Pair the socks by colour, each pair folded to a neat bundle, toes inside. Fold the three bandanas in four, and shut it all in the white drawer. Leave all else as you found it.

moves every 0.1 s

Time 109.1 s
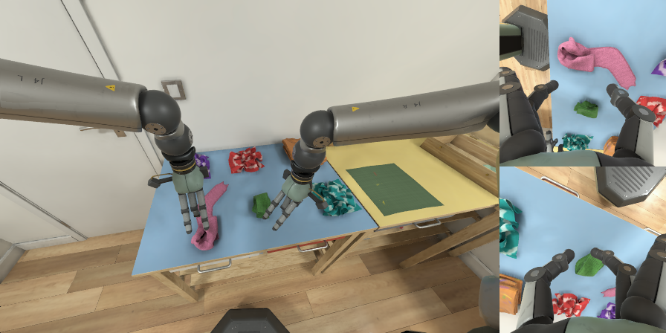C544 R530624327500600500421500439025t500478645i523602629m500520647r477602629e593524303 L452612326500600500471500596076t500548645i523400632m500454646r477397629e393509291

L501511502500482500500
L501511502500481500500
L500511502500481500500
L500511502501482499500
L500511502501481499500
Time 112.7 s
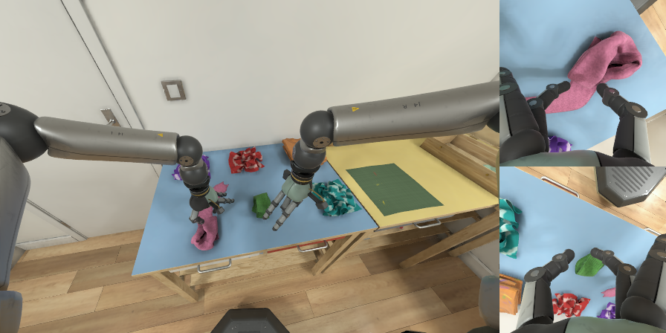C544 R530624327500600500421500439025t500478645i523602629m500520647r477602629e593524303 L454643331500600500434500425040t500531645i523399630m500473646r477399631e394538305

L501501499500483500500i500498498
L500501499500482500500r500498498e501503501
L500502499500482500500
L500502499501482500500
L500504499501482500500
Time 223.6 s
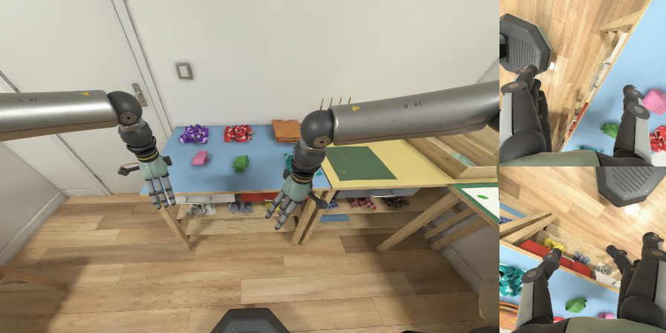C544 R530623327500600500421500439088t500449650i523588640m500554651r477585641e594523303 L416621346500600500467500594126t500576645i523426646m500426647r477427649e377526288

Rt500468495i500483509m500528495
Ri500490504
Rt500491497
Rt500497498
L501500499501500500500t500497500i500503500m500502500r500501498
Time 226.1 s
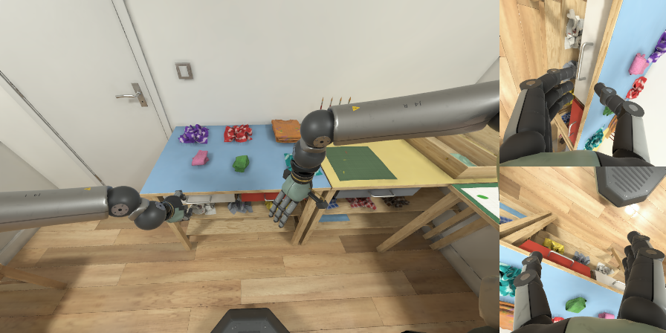C544 R530623327500600500421500439126t500425645i523574647m500574647r477574647e594523303 L425649345498576566488435575031t500527645i523478646m500478647r477478647e361555275

L505515500511502501500t500497500e495524489
L505515500511501502500i500499500r500499500e496526491
L504515500511501502500i500499500e500526495
L503515501511501501500e505527501
L504515502511502501500e511529509
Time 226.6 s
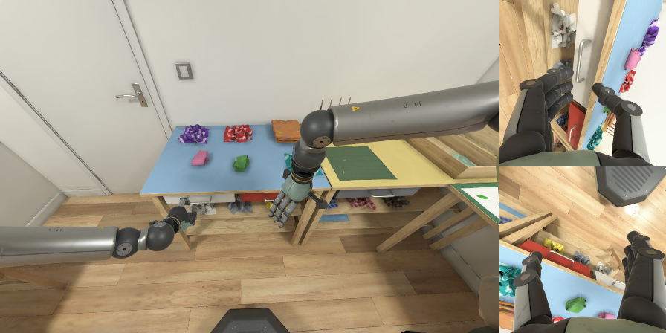C544 R530623327500600500421500439126t500425645i523574647m500574647r477574647e594523303 L427659346497562578492422562030t500525645i523477647m500477646r477477647e360569272

L503516503511502502500e515531512
L503516504512501502500e518536511
L503517503512501501500e519537508
L503516503512501502500e518536504
L503515504512501502500e518536500
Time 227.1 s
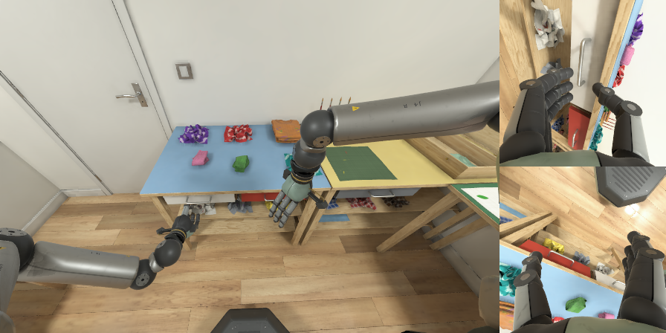C544 R530623327500600500421500439126t500425645i523574647m500574647r477574647e594523303 L428668348497545589497411545030t500525645i523477647m500477646r477477647e369588276

L502514505511501502500e516533496
L502513507511501502500e515531494
L501511512511500501500e515527494
L500510518510500500500e515523496
L500508519507500500500e513515500
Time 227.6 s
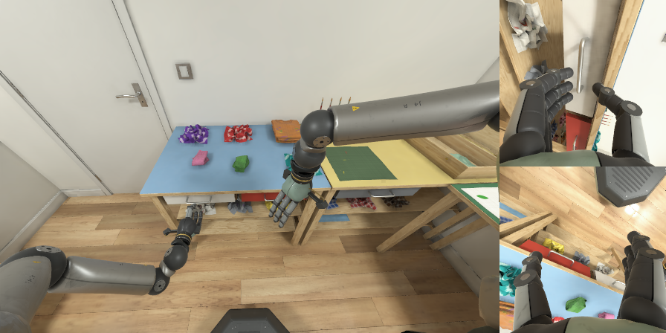C544 R530623328500600500421500439126t500425645i523574647m500574647r477574647e594523303 L428674355498527596499404527030t500525645i523477647m500477646r477477647e377603274

L500506515505500500500
L500502508
hold
hold
hold
L500499500
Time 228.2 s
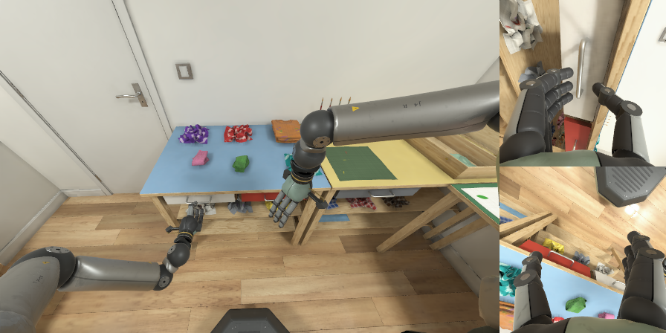C544 R530623327500600500421500439126t500425645i523574647m500574647r477574647e594523303 L428676358498524597499403524030t500525645i523477647m500477646r477477647e380606274

L500500502
L500500504
L501501504
L501501504
L500501504
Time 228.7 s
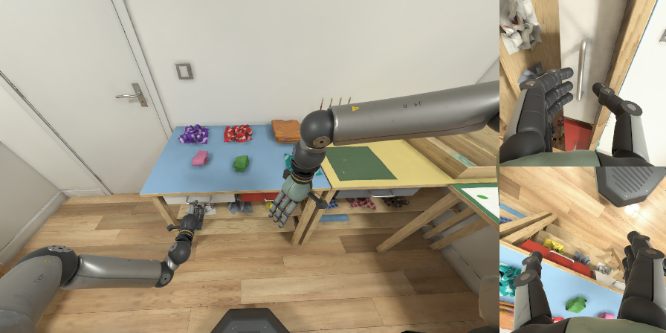C544 R530623327500600500421500439126t500425645i523574647m500574647r477574647e593523303 L428677361498524597499403524030t500525645i523477647m500477646r477477647e380606275

L500501505
L500501505
L500501505
L500501504
L501501504
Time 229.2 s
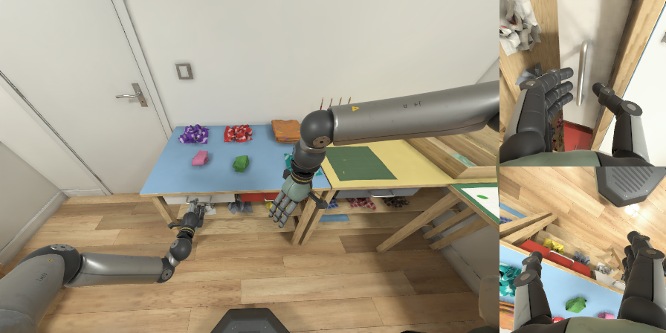C544 R530623327500600500421500439126t500425645i523574647m500574647r477574647e593523303 L428678364498524597499403524030t500525645i523477647m500477646r477477647e381606275

L501501504
L500501504
L500501504
L500500505
L500500505500500501500
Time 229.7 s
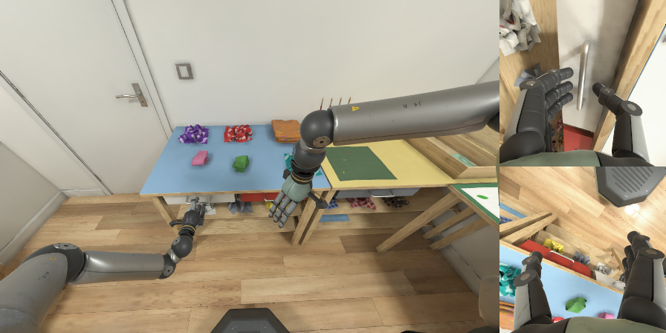C544 R530623327500600500421500439126t500425645i523574647m500574647r477574647e593523303 L428679367498524597499403524030t500525645i523477647m500477646r477477647e382607276

L500501504
L500501504
L500501504
L500501505
L501501505
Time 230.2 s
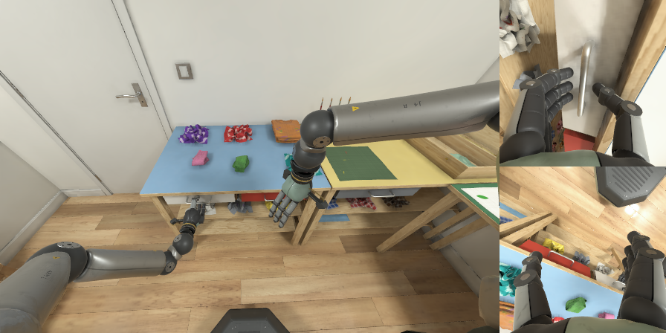C544 R530623327500600500421500439126t500425645i523574647m500574647r477574647e594523303 L428680370498524597500403524030t500525645i523477647m500477646r477477647e384607277

L501501504
L500501504
hold
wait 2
Lt500496500i500503500m500502501r500504500
Lt500494500i500505500m500504501r500505500
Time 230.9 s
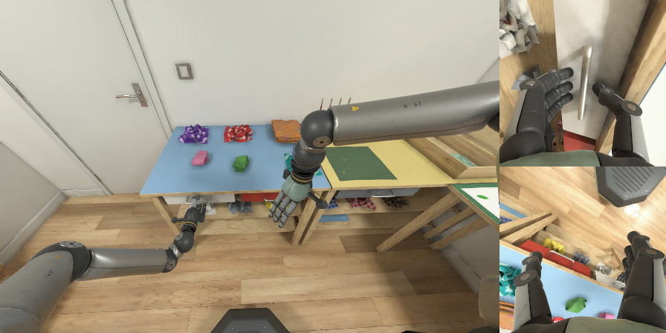C544 R530623327500600500421500439126t500425645i523574647m500574647r477574647e594523303 L428680371498524597500403524029t500524645i523478647m500477646r477478647e385608278

Lm500504500r500505500
Lt500494500i500505500m500506500r500505500
Lt500494500i500505500m500506500r500505500
Lt500494500i500505500m500505500r500505500
Lt500494500i500505500m500506500r500506500
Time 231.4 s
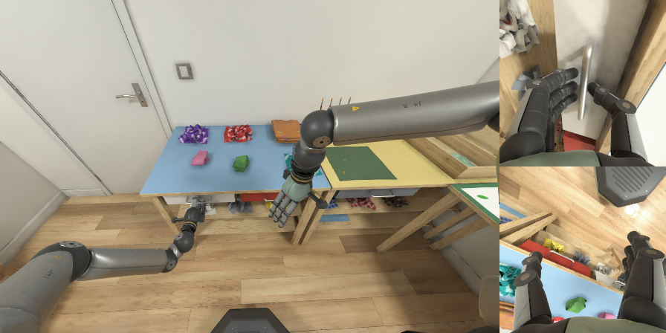C544 R530623327500600500421500439126t500425645i523574647m500574647r477574647e594523303 L428680371498524597500403524013t500515645i523485647m500485647r477486647e385608278

Lt500494500i500505500m500506500r500506500
Lt500494500i500505500m500506500r500506500
Lt500494500i500505500m500506500r500506500
Lt500495500i500505500m500506500r500505500
Li500505500
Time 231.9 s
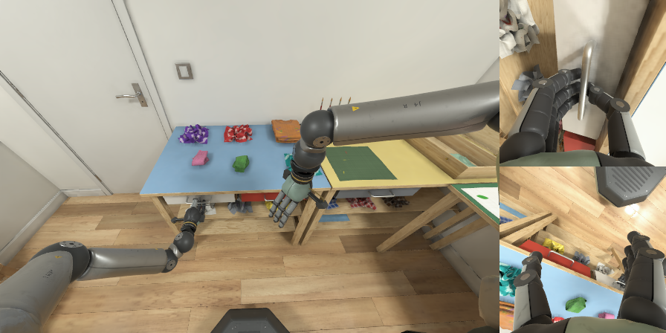C544 R530623327500600500421500439126t500425645i523574647m500574647r477574647e594523303 L428680371498524597500403524000t500508645i523492647m500492647r477494647e385608278

Lt500492496i500504498m500505498r500505498
Lt500495498i500501499m500504498r500502499
Lt500496498
Li500500501
hold
hold
hold
hold
hold
hold
Lt500497499
hold
Lm500504499
hold
Lt500498499m500503499
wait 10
L500499498
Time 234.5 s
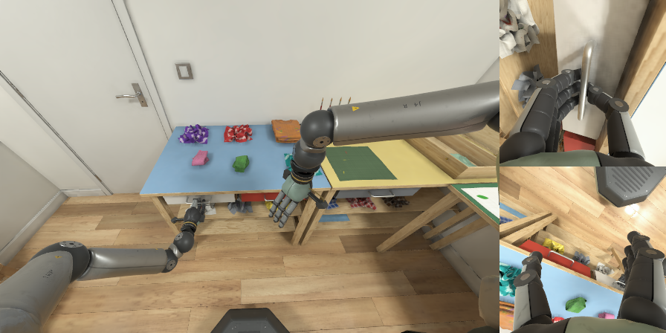C544 R530623327500600500421500439126t500425645i523574647m500574647r477574647e594523303 L428680371498524597500403524000t500507645i523496646m500492648r477497646e385608278

L500499495
L501499490
L501499486t500496498m500504498r500501500
L501500482t500487493i500504497m500508496r500506497
L501500480t500476485i500510494m500514493r500512494
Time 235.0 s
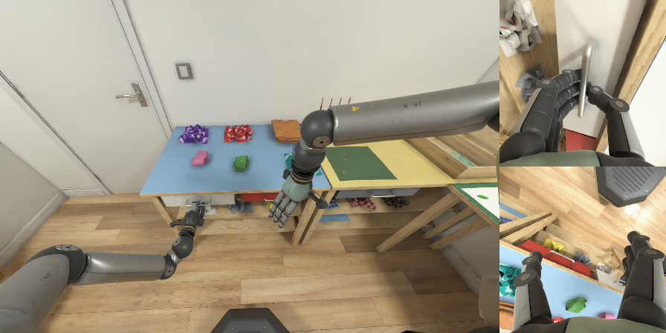C544 R530623327500600500421500439126t500425645i523574647m500574647r477574647e593523303 L428680365497524597500403524000t500506645i523498645m500493647r477498646e383608276

L501500480t500468479i500514493m500519491r500516492
L501500480
L501500481t500474482i500506497m500521490r500509495
L501499481t500477484
L501499481m500524489
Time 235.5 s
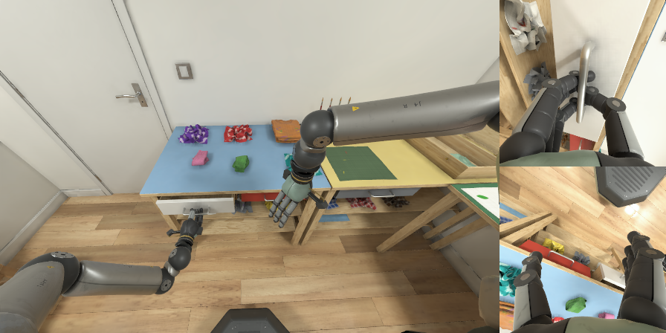C544 R530623327500600500421500439126t500425645i523574647m500574647r477574647e594523303 L428680355498524597500403524000t500499642i523508640m500489648r477508641e381609272

L501499481
L501499481
L501499481
L501499482
L501499482
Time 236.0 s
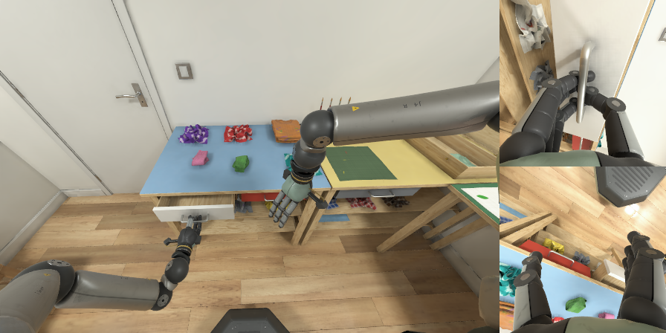C544 R530623327500600500421500439126t500425645i523574647m500574647r477574647e594523303 L429680346498524597500403524000t500499642i523508640m500489648r477508641e380611268

L501499481500500499500
L501499481
L501499481
L501499482
L501499482
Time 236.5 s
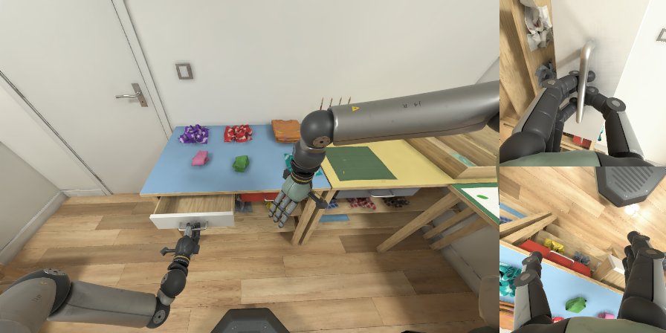C544 R530623327500600500421500439126t500425645i523574647m500574647r477574647e593523303 L429680337498525597500403525000t500499642i523508640m500489648r477507641e379613264

L501499482
L501499481
L500499482
L500499483
L500499486
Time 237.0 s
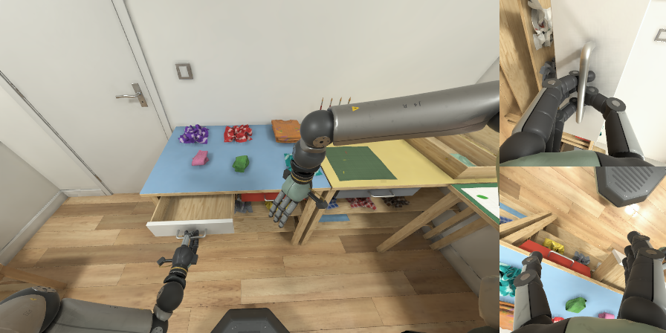C544 R530623328500600500421500439126t500425645i523574647m500574647r477574647e593523303 L430680328498525597500403525000t500499642i523508640m500489648r477507641e378615257

L500498491
L500499495501499500500
hold
hold
hold
L500499498
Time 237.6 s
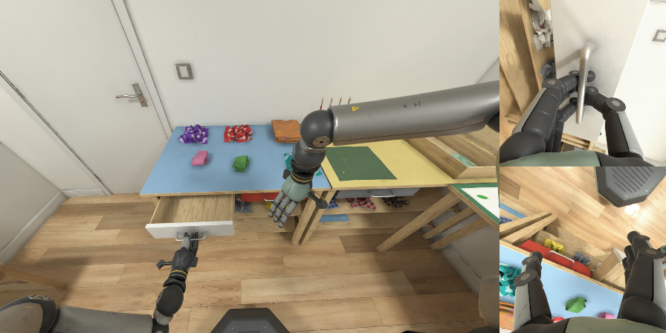C544 R530623328500600500421500439126t500425645i523574647m500574647r477574647e593523303 L430680326497524597500403524000t500499642i523508640m500489648r477508641e378617253

L500499496
L500499494
L500499493
L500499493
L500499493
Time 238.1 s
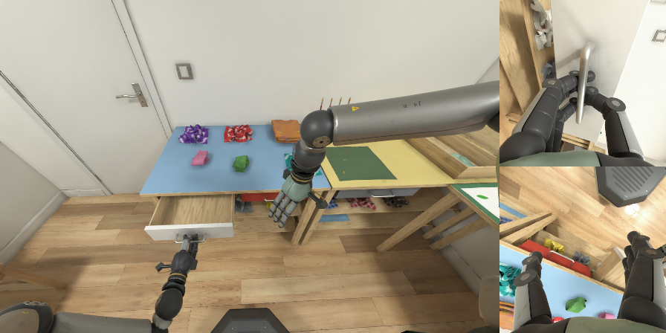C544 R530623328500600500421500439126t500425645i523574647m500574647r477574647e593523303 L430680324497524597500403524000t500499642i523508640m500489648r477508641e377617250

L500499493
L500499493
L500499493
L500499493
L500499493
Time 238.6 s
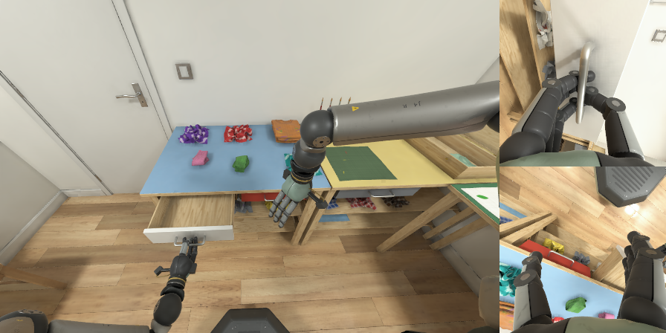C544 R530623328500600500421500439126t500425645i523574647m500574647r477574647e593523303 L430680321497524597500403524000t500498642i523508640m500489649r477508641e377618247

L500499493
L500499493
L500499493
L500499493
L499499493
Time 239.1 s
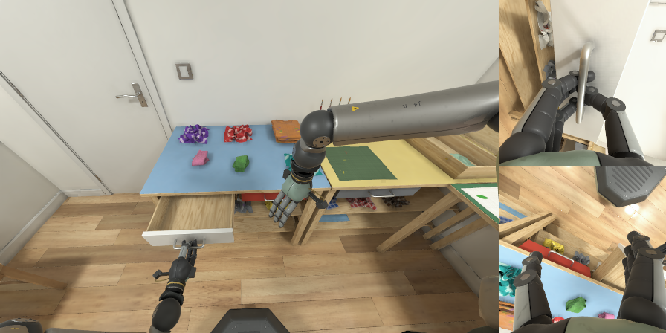C544 R530623328500600500421500439126t500425645i523574647m500574647r477574647e593523303 L430680318497524597500403524000t500498642i523508640m500489649r477508641e377618244

L499499493
L500499493
L500499493
L500499493
L500499493
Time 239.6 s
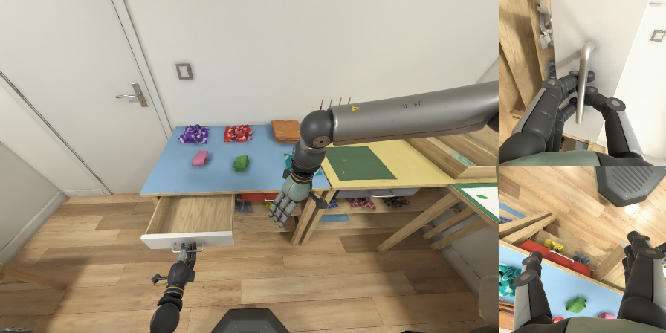C544 R530623328500600500421500439126t500425645i523574647m500574647r477574647e593523303 L430680314497525597500403525000t500498642i523508640m500489649r477508641e376619241

L500499493
L500499493
L500499493
L500499493
L499499493
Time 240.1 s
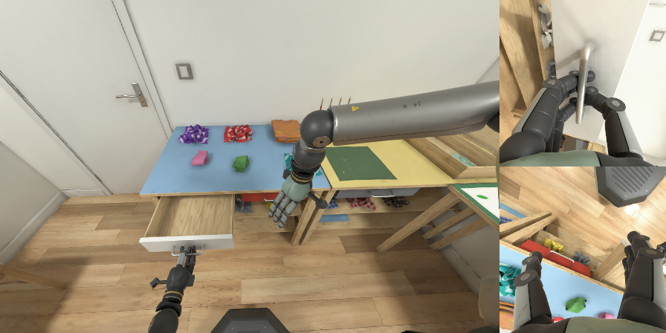C544 R530623328500600500421500439126t500425645i523574647m500574647r477574647e593524303 L430680311497525597500403525000t500498642i523508640m500489649r477508641e376619237

L499499493
L500499493
L500499493
L500499493
L500499493
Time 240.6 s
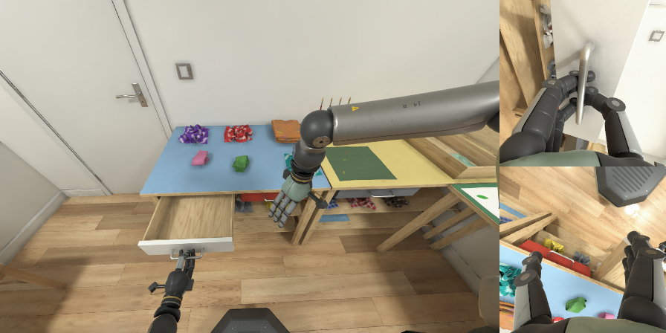C544 R530623328500600500421500439126t500425645i523574647m500574647r477574647e593524303 L430680308497525597500403525000t500498641i523508640m500489649r477508641e376619234

L500499493
L500499493
L500499493
L500499493
L500499493
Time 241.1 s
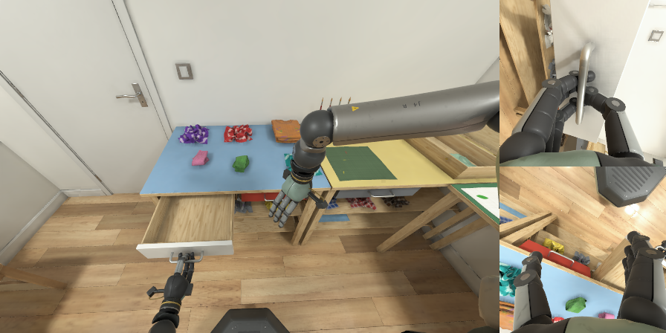C544 R530623328500600500421500439126t500425645i523574647m500574647r477574647e593524303 L430680305497525597500403525000t500498641i523508640m500489649r477508641e376620231

L500499493
L500499493
L499499493
L499499493
L500499493
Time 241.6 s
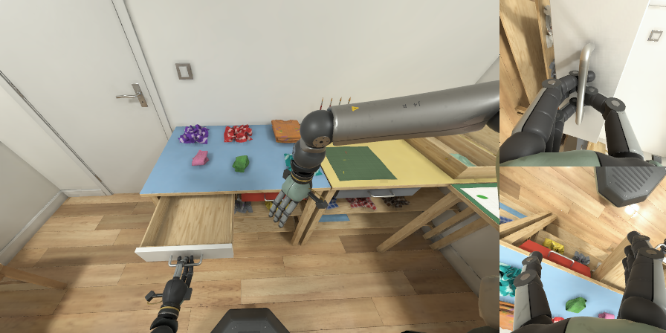C544 R530624328500600500421500439126t500425645i523574647m500574647r477574647e593524303 L430680302497525597500403525000t500498641i523508640m500489649r477508641e376620228

L500499493
L500499493
L500499493
L500499493
L500499493
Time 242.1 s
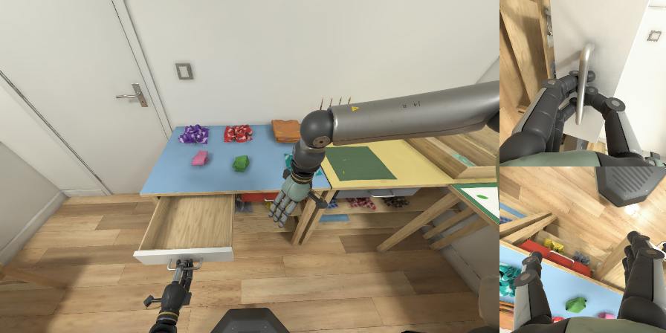C544 R530623328500600500421500439126t500425645i523574647m500574647r477574647e593524303 L431680299497525597500403525000t500498641i523508640m500488649r477508641e376619225

L500499493
L500499493
L500499493
L500499493
L500499493
